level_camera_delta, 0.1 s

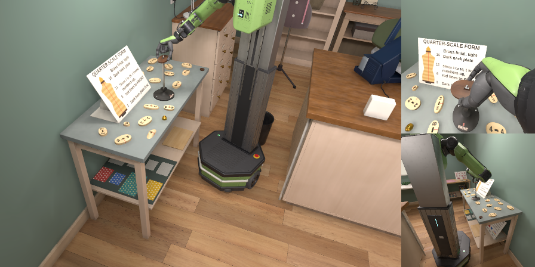R -172 771 1615, -18 86 -47, -93 0 37, 35, tips 16 12 124, 15 79 125, 6 45 63, -10 43 56. Base. Camera 1811, 4 64 77, 100 -6 0

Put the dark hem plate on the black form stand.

R500518500500500500485t501514499i501490499m500500500r500500500 B500500500
